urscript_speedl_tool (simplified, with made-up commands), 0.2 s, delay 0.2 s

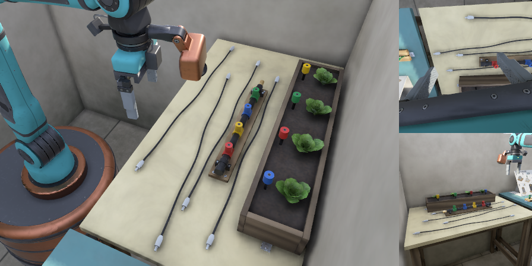R -118 437 512, 0 100 0, 23 0 97, 110. Camera 762, 0 74 68, 100 0 0

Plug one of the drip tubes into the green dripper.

speedl(in_tool([-0.024, 0.047, 0.021, 0.00, 0.01, -0.04]), a=5)
rq_move(73)
